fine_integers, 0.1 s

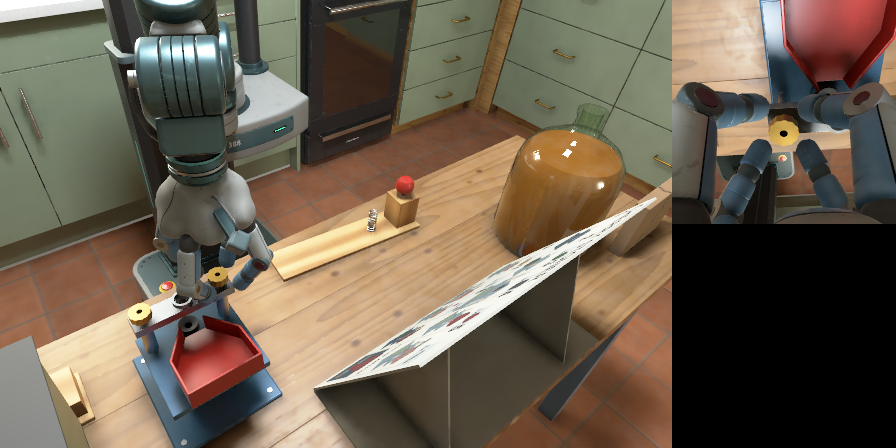R 534 -238 906, 0 0 -100, -78 -63 0, 40, tips 0 -30 157, 29 0 157, 0 29 157, -29 0 157. Base. Camera 931 -387 1354, -57 49 -66, 62 78 5
53404,-23780,90580,28354,-13521,18,4041,0,-3010,15706,2903,0,15663,0,2931,15683,-2912,0,15692,0,0,0

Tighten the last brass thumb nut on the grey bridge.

53395,-23719,90517,30866,-5857,37,4150,0,-3031,15704,3067,0,15757,0,2958,15674,-2907,0,15692,2,1,-2
